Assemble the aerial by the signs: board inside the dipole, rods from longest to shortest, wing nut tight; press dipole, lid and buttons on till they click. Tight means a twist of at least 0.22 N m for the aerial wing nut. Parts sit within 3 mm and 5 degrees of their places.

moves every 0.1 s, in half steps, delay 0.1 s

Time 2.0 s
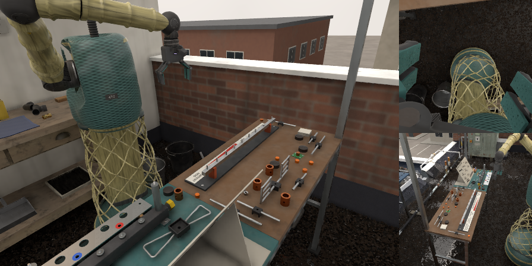C526 R469569513500600500412500453112e367489454

hold
R500496500
R500486500e500486500
R500472500e500470500
R500460500e500460500
R499450501e499456501
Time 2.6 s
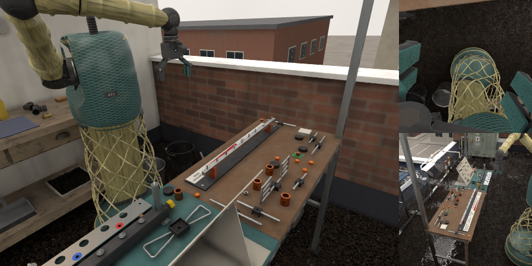C526 R469565513500600500412500453112e366486454

R500448500e499454501
R501454501e500458500
R501460501e500460500
R500462500e500462500
R500460500e500460500
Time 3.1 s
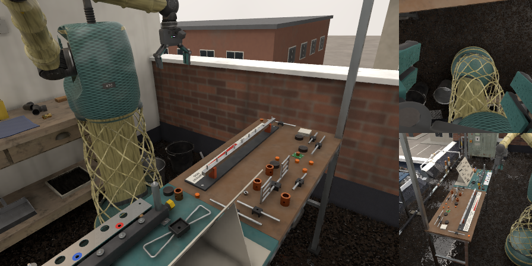C526 R469552513500600500412500453112e366474454

R499460501e500460500
R500464503e500462500
R501464501e500462500
R500462500e500462500
R500462500e500462500
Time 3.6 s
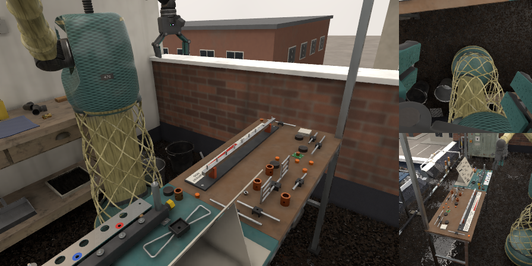C526 R469541513500600500412500453112e366463454

R500466500e501464499
R500476500e503468497
hold
hold
hold
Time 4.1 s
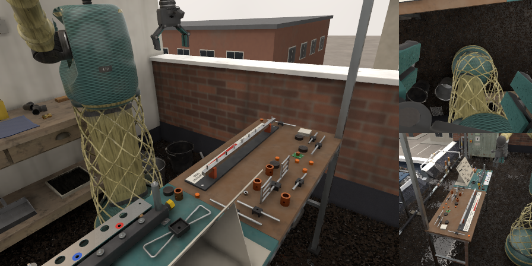C526 R469535514500600500412500453112e367455453

hold
hold
hold
B500500505
B500500514
B500500525
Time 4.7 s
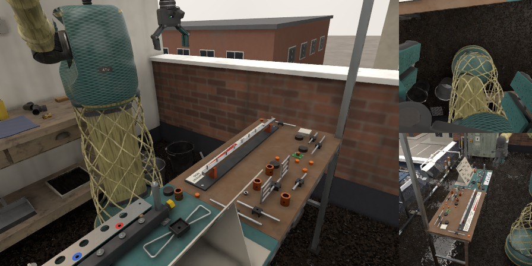C526 R469535514500600500412500452112e367455454

R503500503 B500500535
R504500504 B500500544
B500500552
B500500560
B500500565
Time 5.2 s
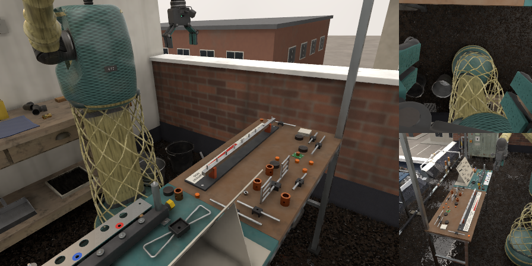C526 R479535531500600500420500440112e387455456

B500500571
R500500503 B500500576
B500500577
B500500579
B500500578
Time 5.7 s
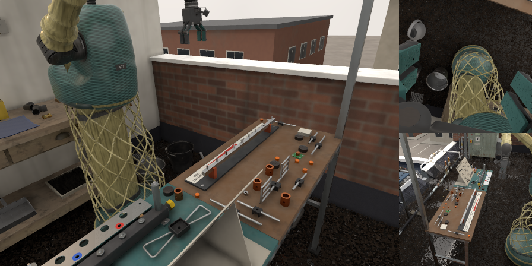C526 R491535566500600500439500421112e423455469

B500500576
R500498500 B500500574
B500500570
B500500564
B500500557
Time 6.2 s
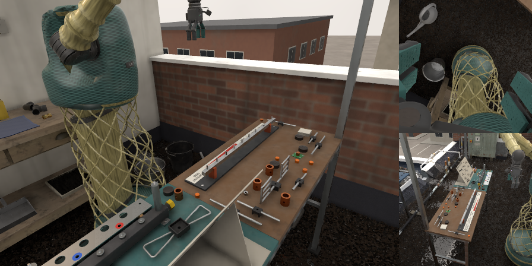C526 R492535605500600500465500406112e455455493

B500500550
B500500542
R499500499 B500500532
B500500523
R500500497 B500500512
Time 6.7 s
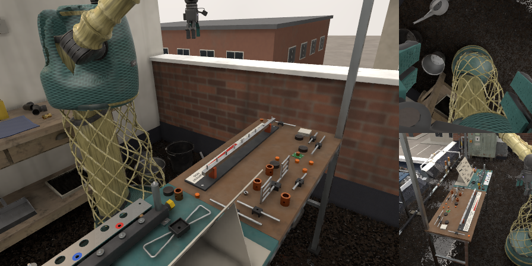C526 R488535629500600500482500402112e470455512

B502500504
R500498497 B509500500
B519500499
B529500499
B539500499
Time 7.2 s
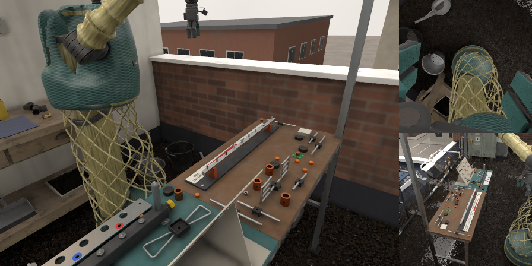C526 R490534631500600500484500401112e476455513

B547500499
B553500499
B557500500
B560500500
B559500500
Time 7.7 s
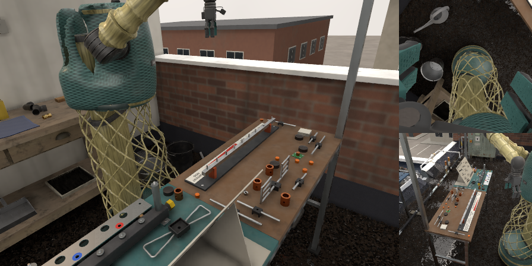C526 R517535626500600500484500401112e502455508

B559500500
B554500500
B550500499
B542500499
B533500500
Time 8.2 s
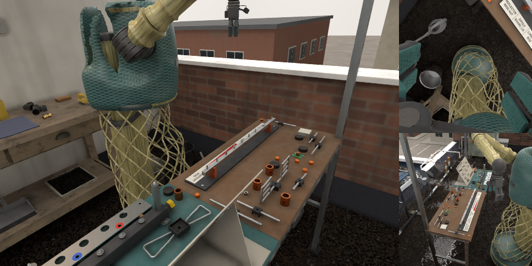C526 R548535621500600500484500401112e532455503

B522500500
B512500500
R493498501 B504500497
B500500487
B500500472
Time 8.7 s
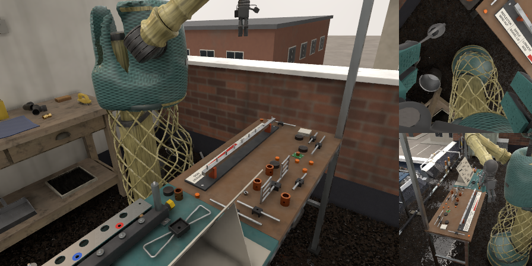C526 R558535619500600500483500401112e543455501

R502500496 B500500457
B499500446
R499498496 B499500437
B500500432
B500500429
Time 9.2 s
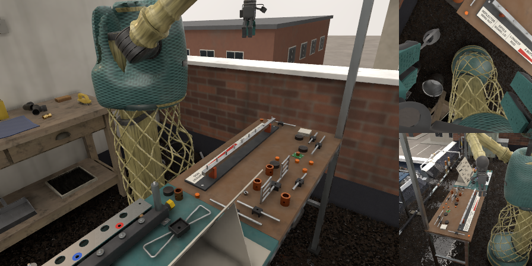C526 R563535596500600500467500406112e528455483

B500500428
B500500432
B500500439
B500500450
B500500460
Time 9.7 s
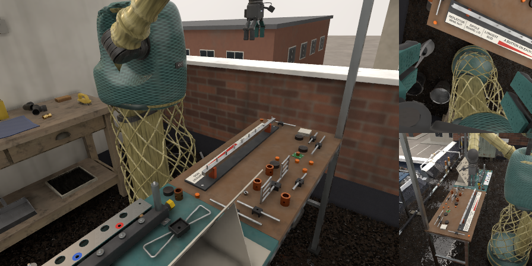C526 R563535560500600500444500417112e499455460

B500500474
R503500503 B500500489
R501500504
hold
hold
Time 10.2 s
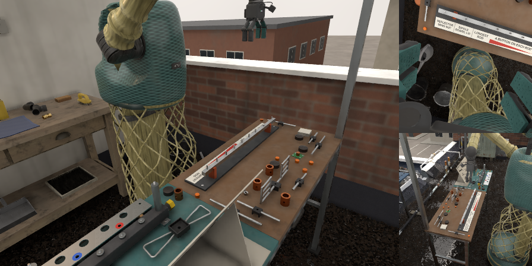C526 R561535550500600500437500423112e489455455

R500500500
hold
hold
hold
hold
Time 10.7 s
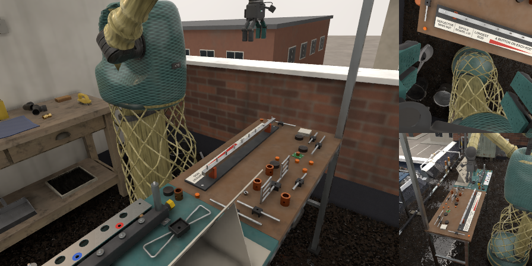C526 R561535550500600500437500422112e490455455

R501500499
R504502496500502497500
R507504493497502494500
R510506490496502493500
R515506489497502491500e499502496
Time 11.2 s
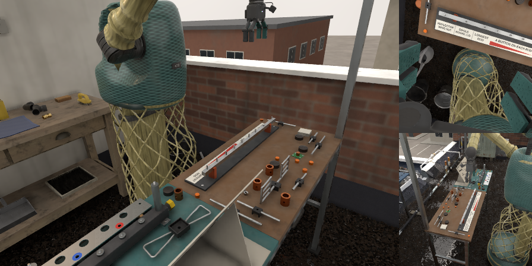C526 R562535549502600499436501423112e489455455

R519508485496504490500e497506491
R522510480496504487500e496502493
R525508477495504486500e493500493
R526508476495506483500e492498494
R528510474494506481500e492500491
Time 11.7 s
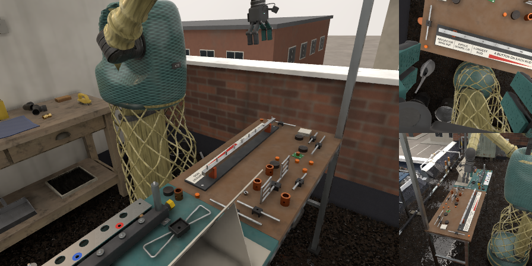C526 R568538544512599495434505425112e488455454

R531508471495504480500
R534508469494504479500
R535506467495504477500e489498491
R537506469494504476500e491504487
R537504469494502473500e489502488
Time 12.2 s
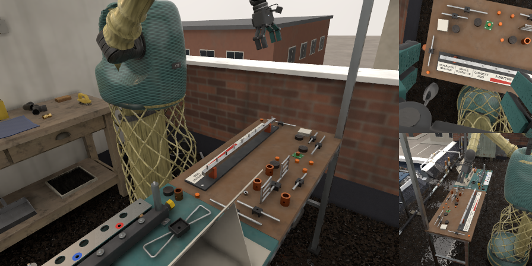C526 R577540536531595490432514428112e486455451

R538502467495500472500e485500487
R537500466495500472500e486500485
R534498469495498472500
R532496473497496470500
R532494476498496472500
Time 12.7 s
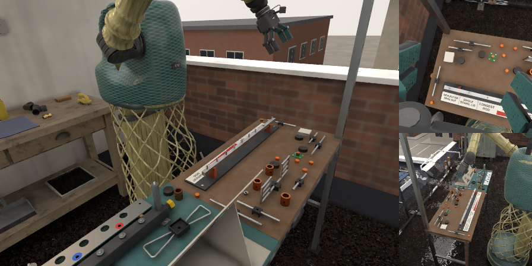C526 R587541527554583486438528427112e482456447

R531492477498494472500e482498487
R528490480498490472500e481496488
R523486484500486470500e478502479
R520482487503484470500e476506474
R517476487503480470500e470508471
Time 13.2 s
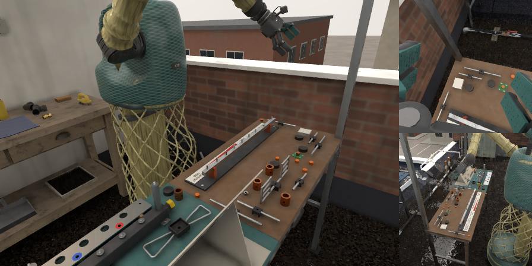C526 R595538522575565491454543423112e478456443

R513472488502476473500e465512465
R510466488502472473500e458516457
R505460485502468473500e451522450
R495458480501464475500e443526447
R485458475499462476500e436530442
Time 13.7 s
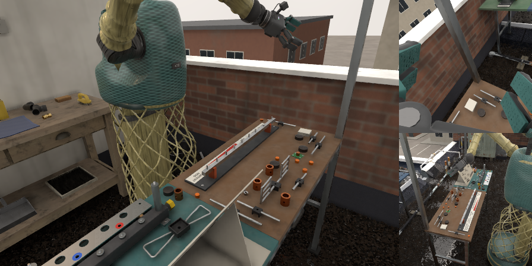C526 R599530518589544513486553417112e467459432

R476462471497462479500e431534441
R466468466492462480500e427538442
R458480463489462483500e426540446
R448492458485464487500
R442502453482464489500
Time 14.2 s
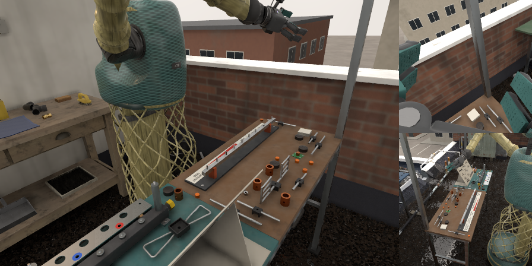C526 R591521510586528543526548416112e449468418

R437514450479466492500
R433526445476468495500e424544462
R429538441475470499500e423546465
R423550432472472502500e420544470
R422556428472474505500e422540474
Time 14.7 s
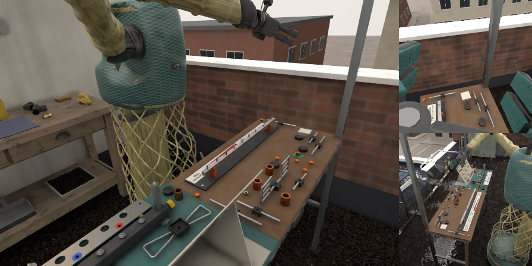C526 R574526495572534561554528421112e428479406

R422562425470478506500e426540479
R421568421468480510500e427538483
R420572416468482513500e428536487
R418574412468484516500e431536490
R417574411467488517500e435534495
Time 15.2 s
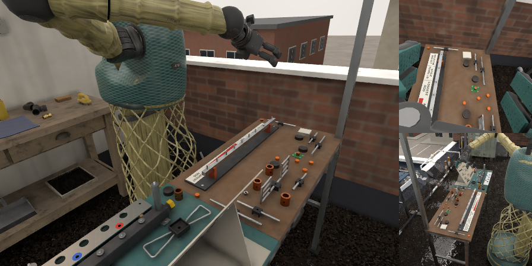C526 R552544473556555561569510428112e407490400

R417574408468490519500e434534496
R416570409470492520500e439532499
R416566409470494520500e442530502
R417562411471496522500e446528504
R417558413472498523500e446530504
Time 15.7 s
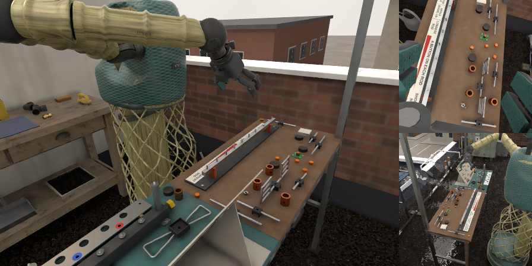C526 R529564447541579546574501433112e388501399

R420552416474500522500e452524507
R421548421474500522500e454522507
R424542426477502522500e457524507
R426538432478504520500e461522508
R429532438479502519500e464522509
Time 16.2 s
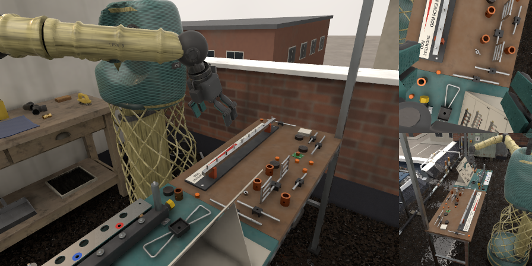C526 R506579424524594525574499433112e373509401

R433526442482502519500e464518509
R440522450484504518500e474514508
R445520455485504516500e474512508
R452516463488504514500e481510506
R459512470490504512500e479510506
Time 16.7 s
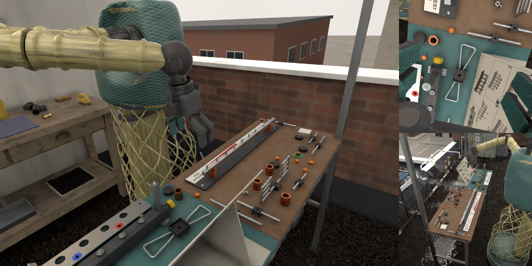C526 R488586408509599509572499430112e363514403

R466508475490502510500e486510505
R471506481491502508500
R479504486495502507500
R488504492497502506500
hold
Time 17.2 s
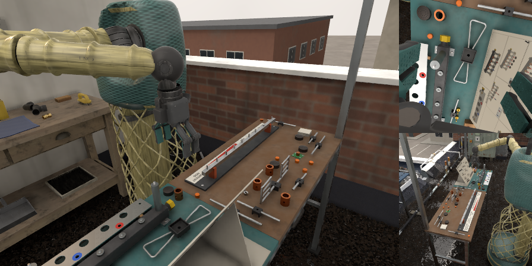C526 R479589400501600501570500429112e359516405

R500500500
hold
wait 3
R500498503
R501498504
hold
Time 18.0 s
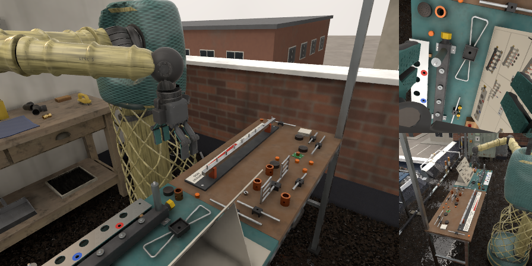C526 R478589400500600500570500428112e359516405

R501498501
hold
hold
R499500490500500500460
R497508479500500500460
R494542470500500500460
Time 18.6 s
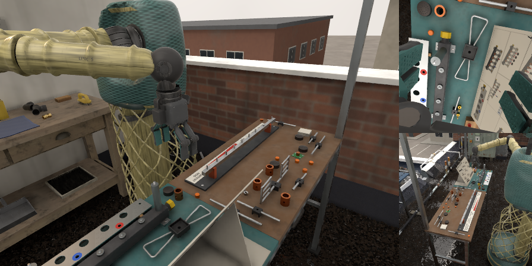C526 R478589398500600500570500428101e359516405

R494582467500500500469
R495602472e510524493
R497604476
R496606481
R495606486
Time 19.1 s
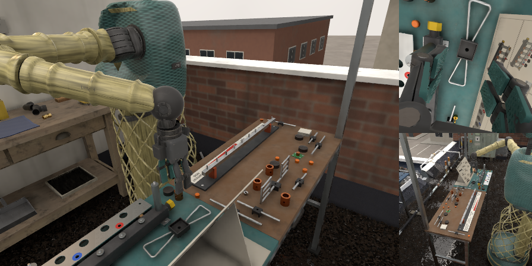C526 R477613390500600501570501428059e362521403

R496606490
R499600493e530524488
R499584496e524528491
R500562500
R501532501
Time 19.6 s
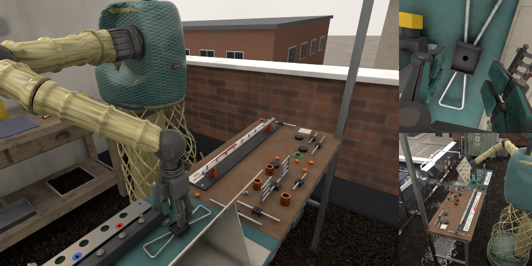C526 R476640388500600501570501428059e369526400

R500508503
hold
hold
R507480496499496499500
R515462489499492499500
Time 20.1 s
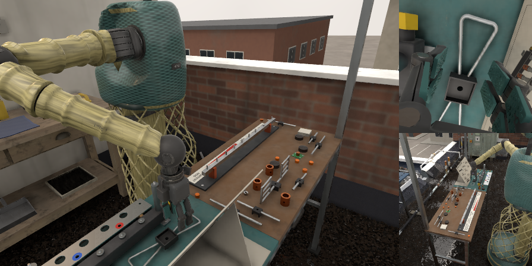C526 R476642388500600500570500428059e371527400

R525468483500490500500
R529484478499490501500
R523492484
R509498495
hold
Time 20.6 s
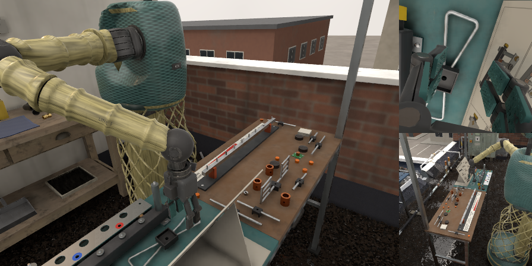C526 R482636383500600499575500434059e375524399

hold
B500500499
B500500490
B500500476
R494498500 B500500469
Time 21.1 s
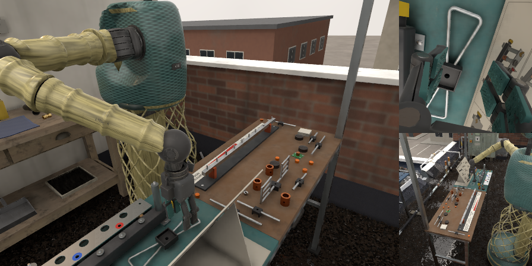C526 R478636382500600499573499432059e373524399

B500500475
R501498501
R508500503
hold
hold
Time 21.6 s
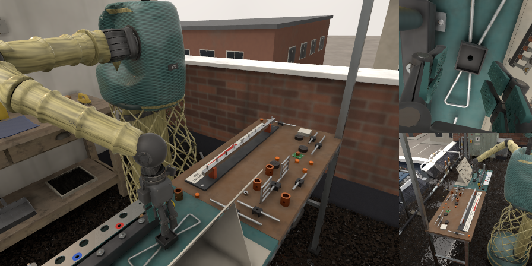C526 R466637379500600499569499428059e361524404

R501496504500500500500
hold
hold
R497502497
hold
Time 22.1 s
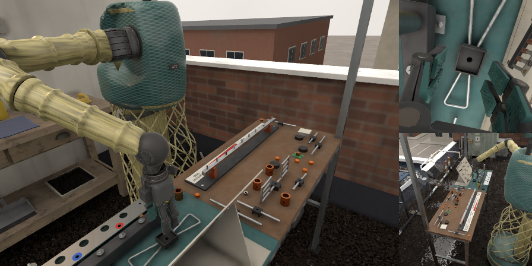C526 R466636380500600500569499428059e361524404

hold
R506502500
R510508496500498500500
R509524495501496501500
R503534494
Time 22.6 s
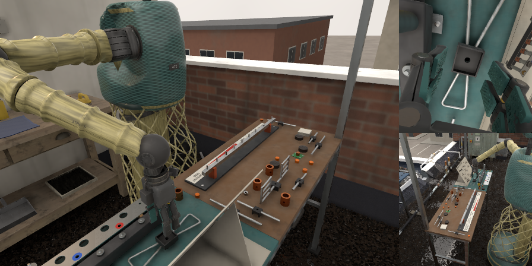C526 R468638379500600500570500429059e362524403

R500526497
hold
hold
hold
R503516500499498499500
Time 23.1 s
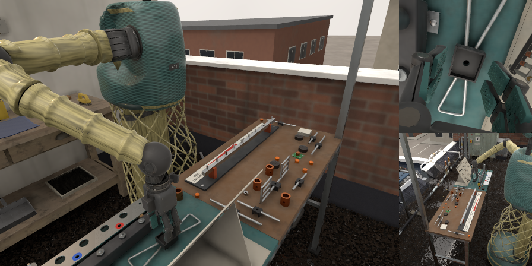C526 R468642379500600500571500429059e365525402

R503536497
R501538499500498500500
R501528501
R500514503e501514499
hold
